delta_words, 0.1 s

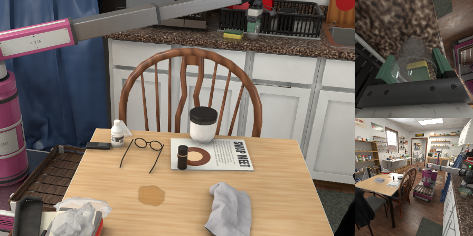R 418 581 2185, 0 100 0, -45 0 -89, 70. Camera 1533, 2 46 89, 100 -3 0

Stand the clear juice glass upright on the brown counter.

R right 7 down 5 away 12 tipaway 0 close 10
